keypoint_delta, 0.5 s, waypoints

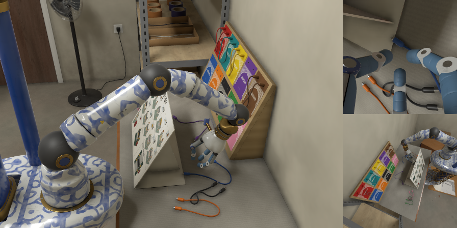R 97 883 965, -49 87 7, 86 50 -13, 22, tips 0 -19 147, 16 9 147, -17 10 147. Base. Camera 963, 0 57 82, 100 1 0

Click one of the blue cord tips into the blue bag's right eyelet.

R499517504492493481491496490t500500500i500500500m499499500 B500500500
